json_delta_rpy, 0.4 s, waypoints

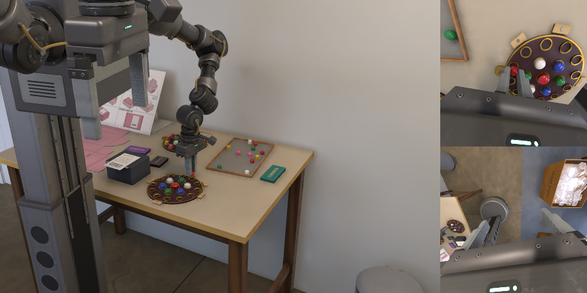R 413 -479 591, 0 0 -100, 0 -100 0, 110. L 182 356 46, 0 0 -100, -27 -96 0, 16. Base. Camera 687 -928 779, -27 87 -42, 96 30 0

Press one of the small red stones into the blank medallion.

{"right": {"position": {"x": 0.1, "y": 0.3, "z": 0.1}}, "left": {"position": {"x": 0.1, "y": 0.6, "z": -23.2}, "grip": 0.00}}
